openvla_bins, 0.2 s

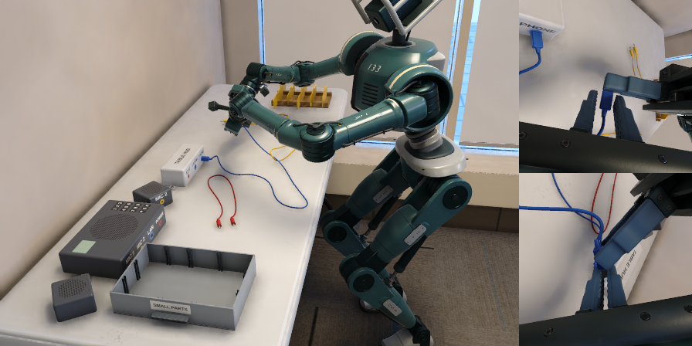R -96 -168 1736, -42 88 -23, -41 -42 -81, 7. L -78 -159 1710, -13 20 97, 43 -87 23, 24. Base. Camera 1525, -4 -89 -46

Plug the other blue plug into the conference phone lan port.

128 128 128 128 128 128 0 128 127 128 128 128 128 55 128 128 128
